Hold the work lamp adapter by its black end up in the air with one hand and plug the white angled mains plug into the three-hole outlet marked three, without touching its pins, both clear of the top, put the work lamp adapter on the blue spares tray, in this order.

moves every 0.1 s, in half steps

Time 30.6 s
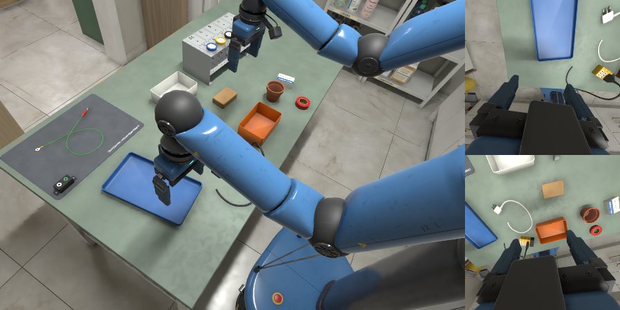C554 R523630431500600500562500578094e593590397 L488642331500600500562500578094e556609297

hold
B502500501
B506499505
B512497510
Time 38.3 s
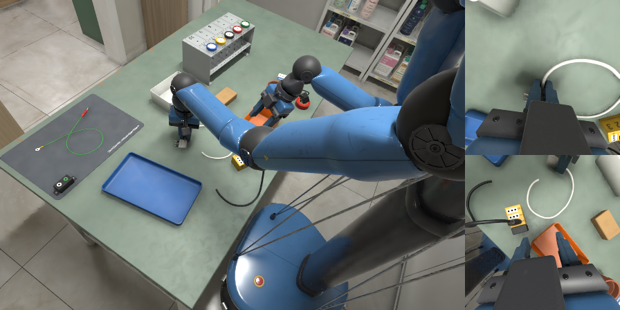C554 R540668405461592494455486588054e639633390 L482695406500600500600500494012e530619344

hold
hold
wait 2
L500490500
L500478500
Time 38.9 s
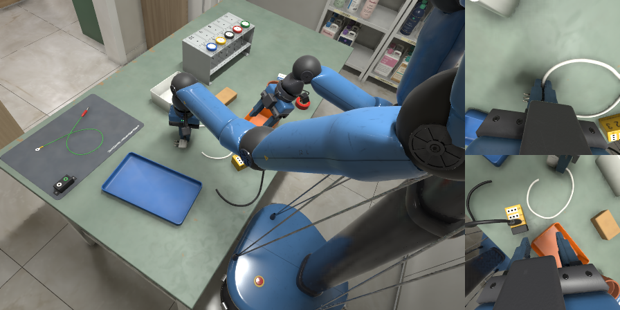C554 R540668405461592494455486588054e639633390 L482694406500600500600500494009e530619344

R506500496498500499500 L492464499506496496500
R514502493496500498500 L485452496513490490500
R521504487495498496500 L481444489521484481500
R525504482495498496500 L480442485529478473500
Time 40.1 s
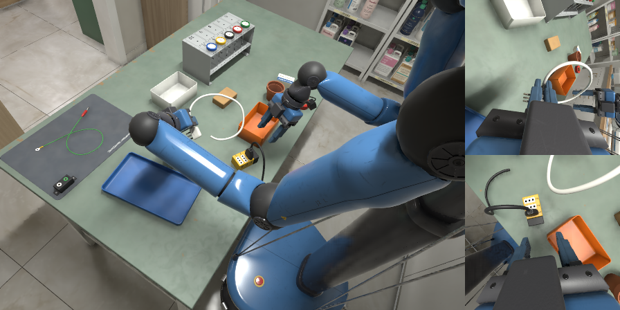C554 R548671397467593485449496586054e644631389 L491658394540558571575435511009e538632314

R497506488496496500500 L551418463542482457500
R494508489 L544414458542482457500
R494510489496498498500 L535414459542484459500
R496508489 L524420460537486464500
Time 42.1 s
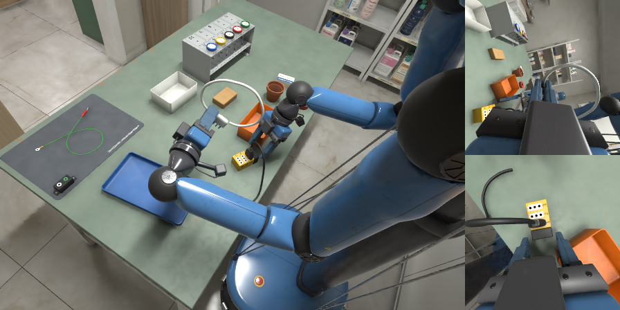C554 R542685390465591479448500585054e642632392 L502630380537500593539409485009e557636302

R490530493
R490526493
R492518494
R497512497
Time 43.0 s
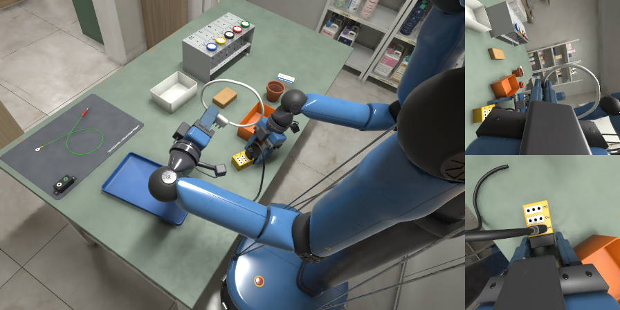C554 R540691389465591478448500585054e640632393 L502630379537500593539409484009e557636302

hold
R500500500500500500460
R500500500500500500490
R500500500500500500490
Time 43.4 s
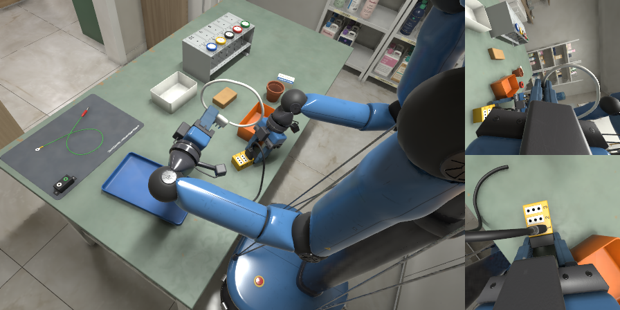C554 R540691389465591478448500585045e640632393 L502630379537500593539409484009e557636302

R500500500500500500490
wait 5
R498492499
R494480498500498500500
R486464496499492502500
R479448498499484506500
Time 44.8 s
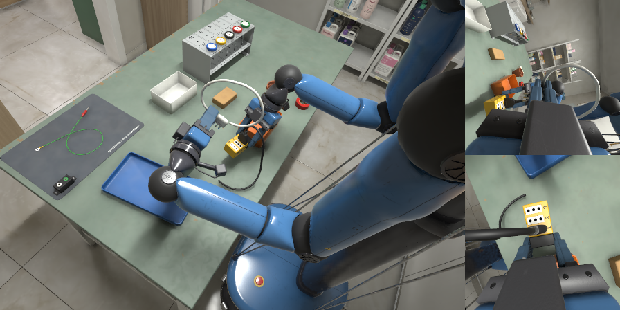C554 R529672394462588473427488567045e628635393 L502630379537500593539409484009e557636302

R432428558520460524500 L499500502
R433428554522464525500 L500500504
R443438541520470524500 L503502512
R456450527515476520500 L508504523
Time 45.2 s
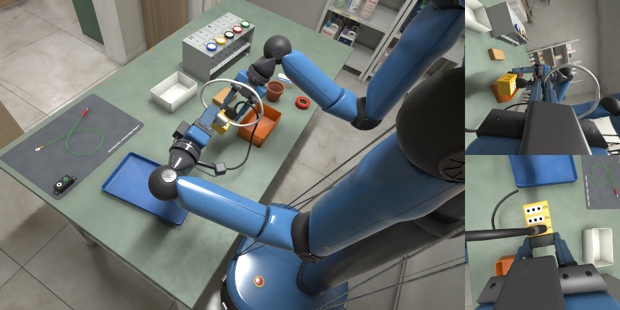C554 R515657405453585475416465541045e613636396 L502631381537500593539409484009e557636303

R474468515510486513500 L513508536
R489484506504494506500 L513510545
R497494501 L513510545
L512510542
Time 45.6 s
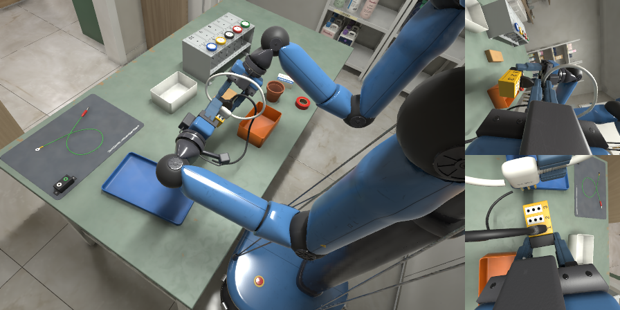C554 R511653407450583475415459533045e609636397 L505633390537500593539409484009e557636304

L508508532498498499500
L505504519
hold
hold
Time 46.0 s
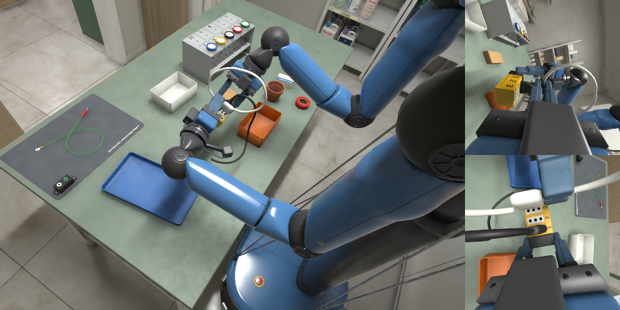C554 R511653407450583475415459533045e609636397 L506634395536500593538409485009e556636304

R500498500
hold
hold
hold
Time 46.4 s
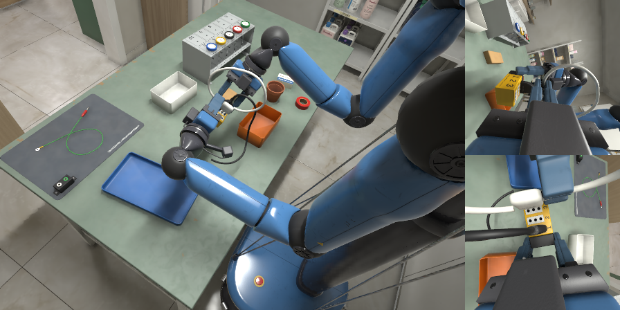C554 R511653407450583475415459533045e609636397 L506634395536500593539409485009e556636304

hold
hold
L500502500
L499506502
L497510501501498498500
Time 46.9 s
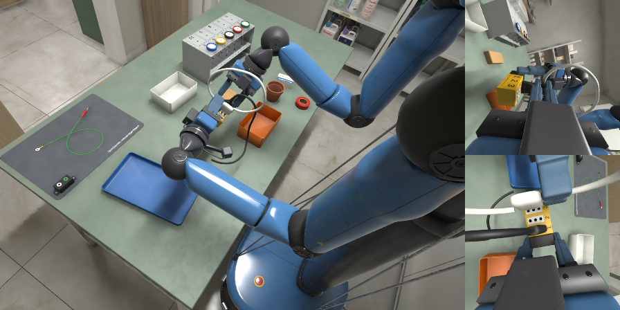C554 R511653407450583475415459533045e609636397 L506635395536500593538409485009e556636304

L496512500
L498512499501498498500
L498508499
L497508501502500501500
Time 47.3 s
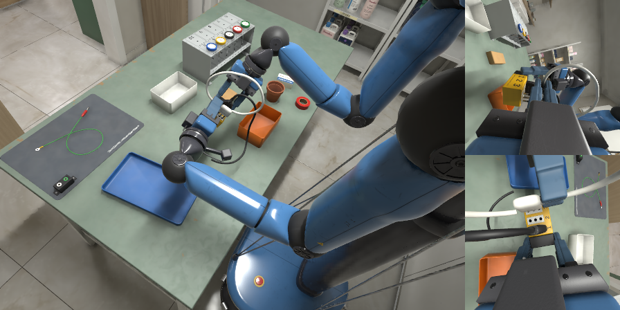C554 R511653407450583475415459533045e609636397 L505638395535499594538409485009e556636304

L497508501
L497506501502500501500
L496508500502500501500
L497508501504502502500
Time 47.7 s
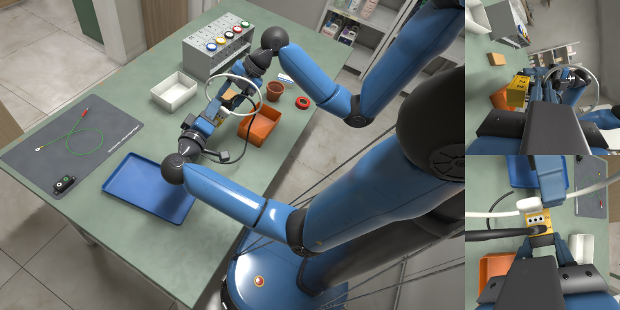C554 R511653407450583476415459533045e609636397 L505639396535497594538409483009e555636305

L497508501505502504500
L497510501505502504500
L496512500
L496510500501500503500
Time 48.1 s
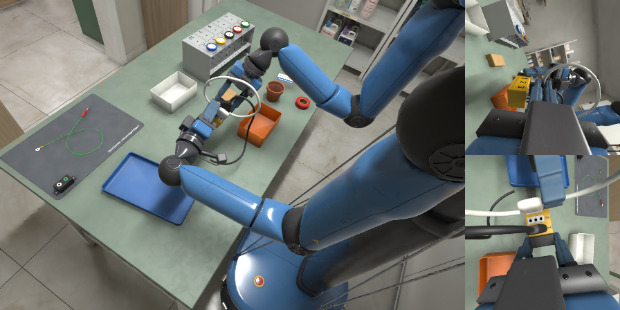C554 R511654407450584477415459533045e609636397 L504641396537494593539410479008e554636305

L497510501
hold
hold
hold
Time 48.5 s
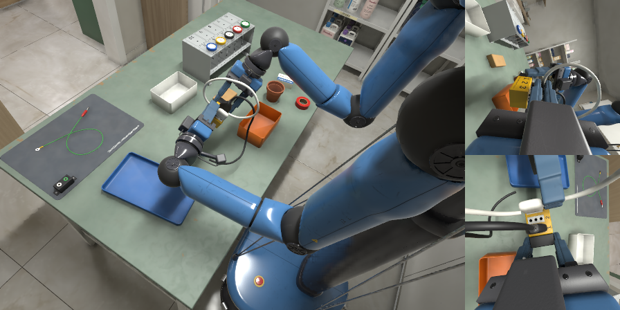C554 R511653407450583476415459533044e609636397 L504641396537494593539411479008e553636306

hold
hold
L502500501496500498500
L501498503495500496510
L501500503495500496509
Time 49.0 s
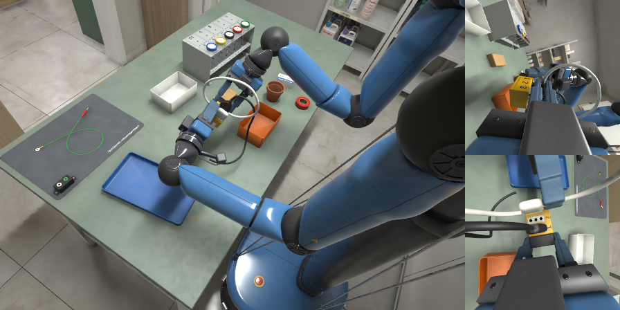C554 R511653407450583476415459533044e609636398 L504641396537495593538410480008e553636306

hold
hold
L501498498
L497498492
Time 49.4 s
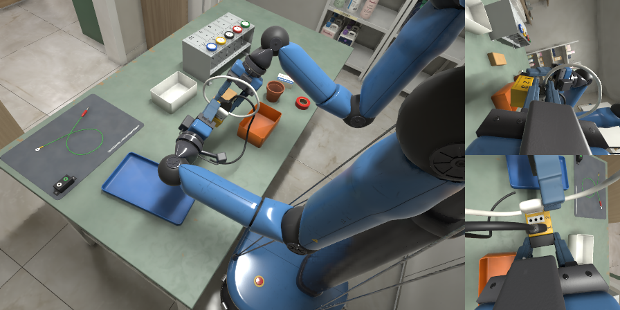C554 R511653407450583475415458533044e609636398 L504641396537496593537409482017e553636306

L494500484
L491502475
L493502471500500500540
L497506477500500500540
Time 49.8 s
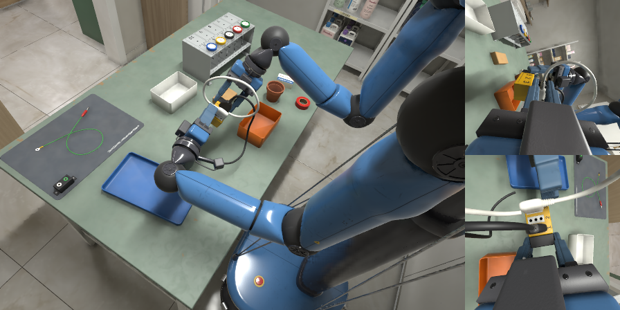C554 R511653407450583475415459533044e609636397 L502642391536496593537409482017e554636305

L504512486500500500540
L508516492500500500540
L511516496500500500540
L511514496500500500540
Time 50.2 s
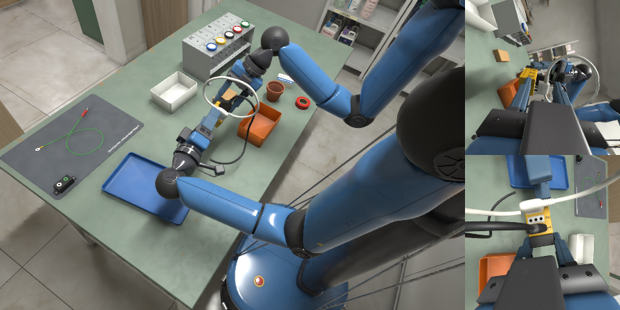C554 R511653407450583475415459533044e609636397 L503645389536496593537409482053e555636304

L508514497500500500532
L506514496
L509514495
L509514495
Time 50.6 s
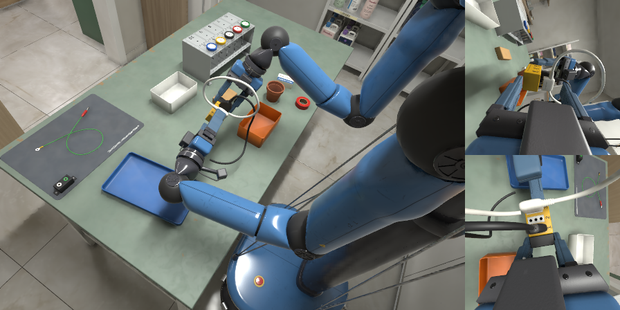C554 R511653407450583475415459533044e609636397 L505648388536496593537409482085e557636303

L508514497
L509510504
L512506514
L513502525
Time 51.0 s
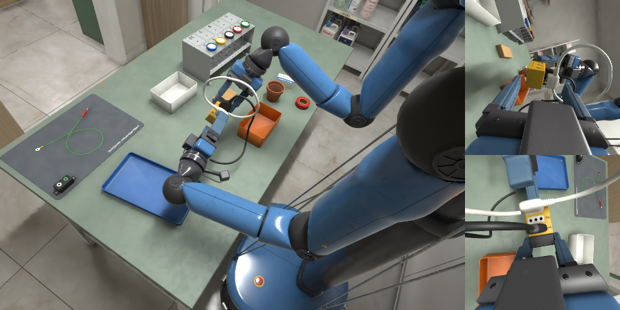C554 R511653407450583475415459533044e609636397 L507651389536496593537409482085e557636303

L512500529
L509498524
L507498518498500499460
L504500511500500500460
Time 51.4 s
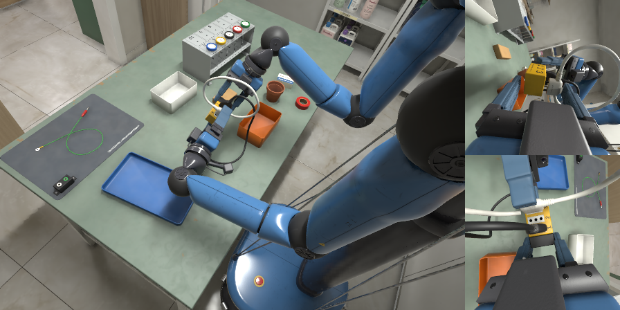C554 R511653407450583475415459533044e609636397 L509650395536497593537409482085e557636304

L501502503500500500460
hold
hold
L500500500500500500460
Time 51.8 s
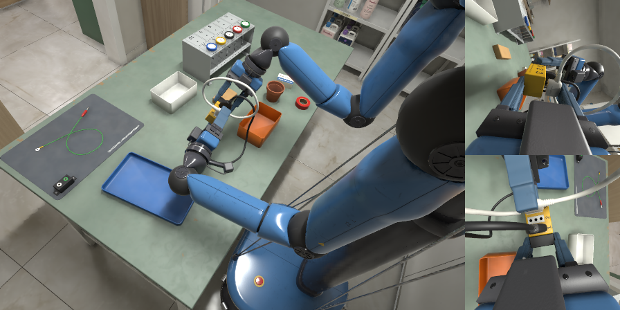C554 R511653407450583475415459533044e609636397 L509651395536496593537409482065e557636304

L500500500500500500460
L500500500500500500460
L500500500500500500460
L500500500500500500460
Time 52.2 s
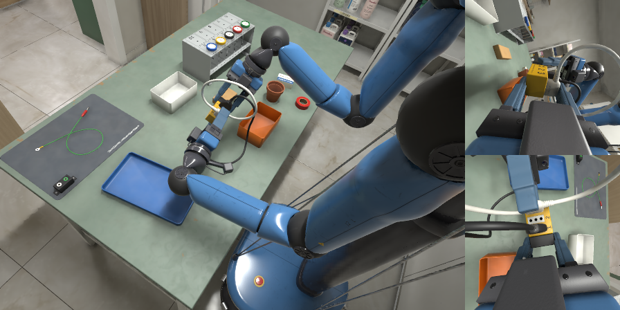C554 R511653407450583475415459533044e609636398 L509651395536496593537409482060e557636304

hold
hold
hold
hold
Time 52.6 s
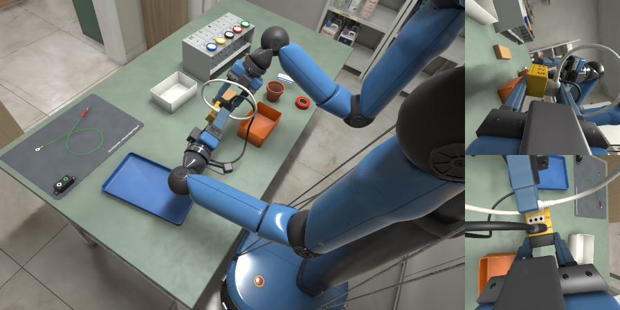C554 R511653407450583475415459533044e609636397 L509651395537496593537409482060e557636304

hold
hold
L500500500500500500514
hold
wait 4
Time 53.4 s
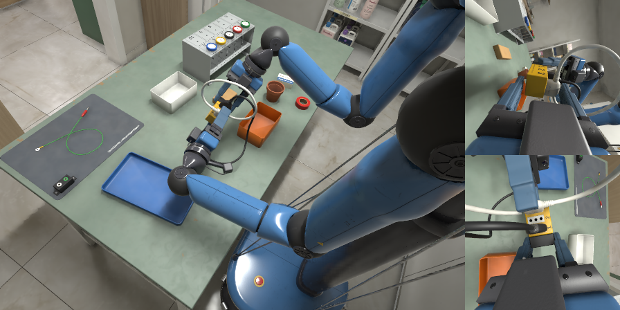C554 R511653407450583475415459533044e609636397 L509651395537496593537409482074e557636304

hold
hold
L497500492
L493500482
L488500467
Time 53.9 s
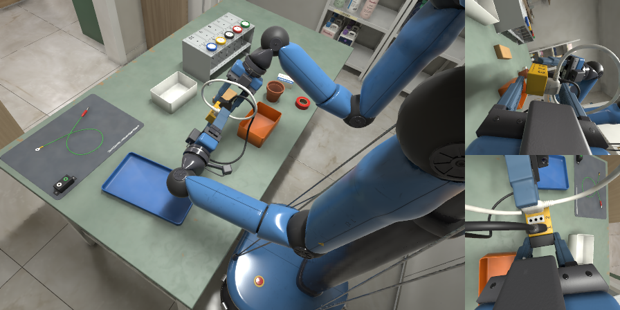C554 R511653407450583475415459533044e609636397 L508651393536496593537409482074e557636304

R501498498 L483500453
R498498495 L474500443500498500500
R495498487499500497500 L465500439499496502500
R488500473496500494500 L451494437501492503500
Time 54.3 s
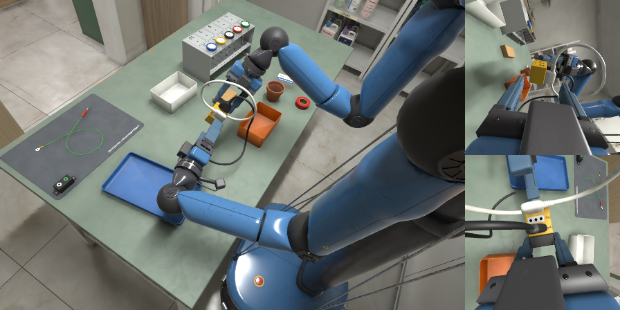C554 R510653406451583475415459533044e609636398 L502651381535497594538409483074e557636303

R479502458494500493500 L436488436500486504500
R470504439494500489500 L423484432499480506500
R463506425493500486500 L413480428501476509500
R460508420491500485500 L411476423501474509500
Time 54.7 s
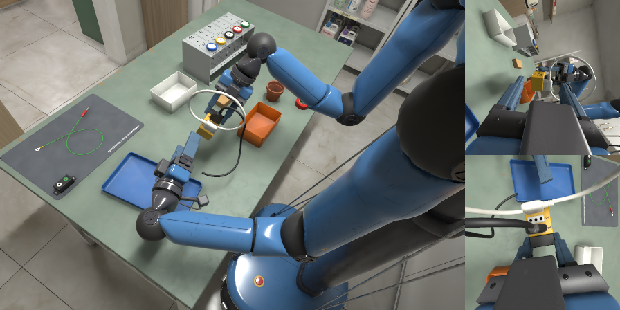C554 R504654393458586472412468535044e601635398 L486648366521498598544411488074e552636302

R460512420491500485500 L416476418499474508500
R462514421491500485500 L422476414499474508500
R462516422490500487500 L428476410499474508500
R462518422490502487500 L434474404499474508500
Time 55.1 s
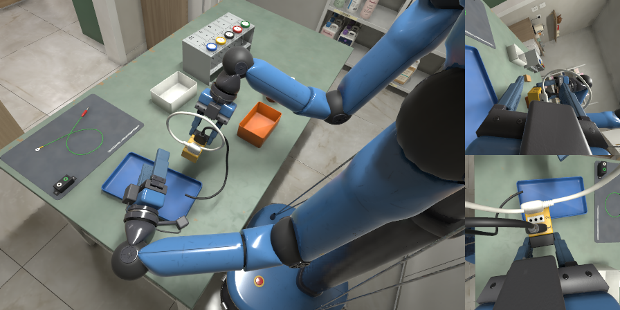C554 R496657377467588467409479536044e589633396 L471644349504499600550413497074e546635299

R462522422493502486500 L441474400499472508500
R463524423493500486500 L447476396499474508500
R464524426490500487500 L453476397497476507500
R467524436491500490500 L463478408497478507500
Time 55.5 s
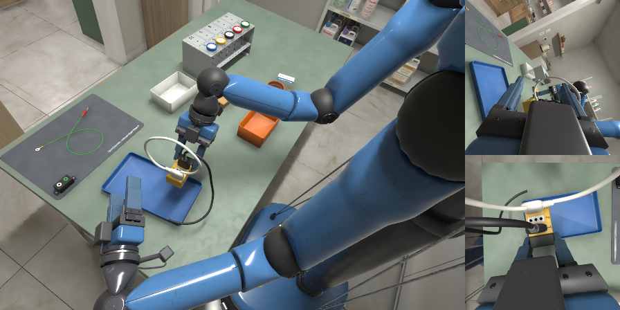C554 R486664358478590462408493538044e577628391 L457638323482501598555417511074e542634293

R473520447493500491500 L472482423498480506500
R481514463496502494500 L481486444498486504500
R490508478497500497500 L491490466499492502500
R495502491 L496494485499496502500
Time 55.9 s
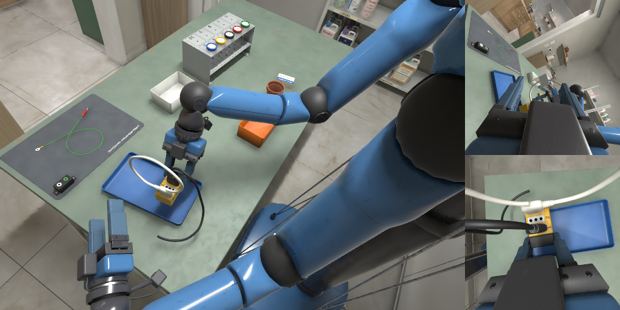C554 R482668349483590459408500538044e570625388 L453635310472502596555419518074e541633290

L499496497
hold
R502498501
hold
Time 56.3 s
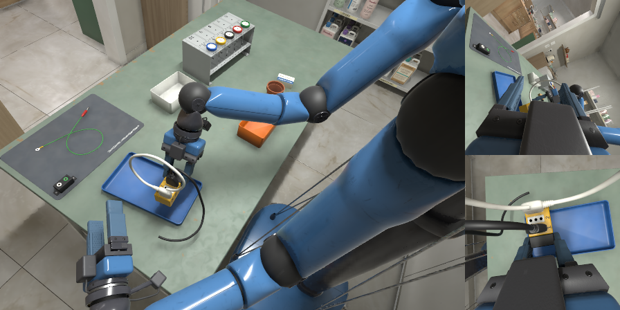C554 R482668349483590459408500538044e570624388 L452635310471502596556419518074e541633290

hold
hold
hold
hold
L503498499
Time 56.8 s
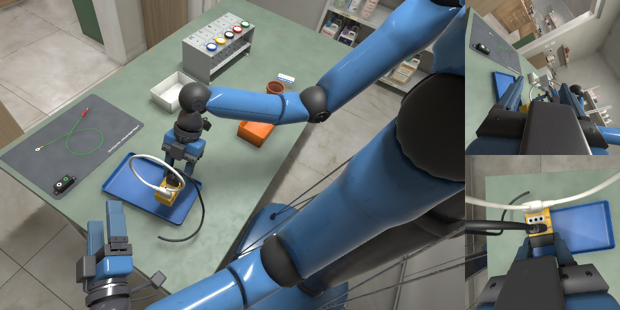C554 R482668349483590459408500538044e570625388 L452635310471502596556419518074e541633290

hold
R498504504
R494512508 L500500500
R487524514
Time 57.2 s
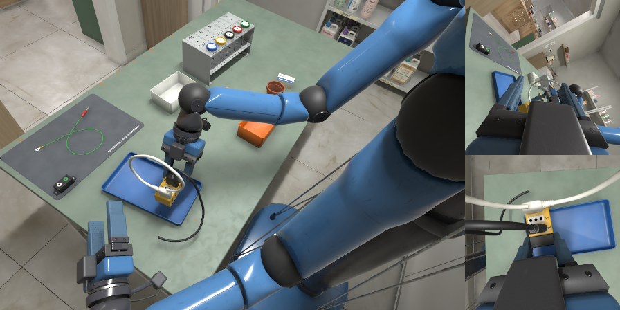C554 R481669349483590459408500538044e569624388 L453635310471502596556419518074e541633290

R482540521
R478548525
R477550529
R479548528
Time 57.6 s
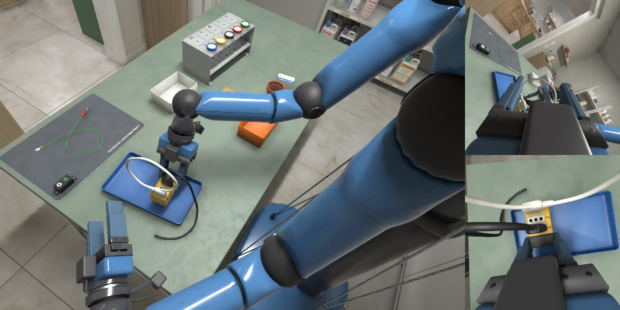C554 R476680355483590459407500538044e565622389 L452635310471502596556419518074e541633290

R482544523
R488536517
R493526510
R498518504
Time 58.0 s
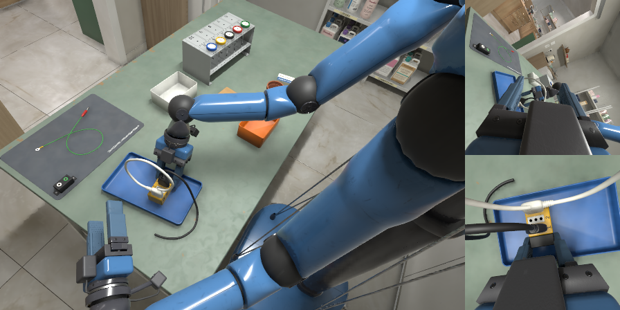C554 R473688359483590459408500538044e561620391 L452635310471502596556419518074e541633290

R500508500
R500502500
hold
R500500500
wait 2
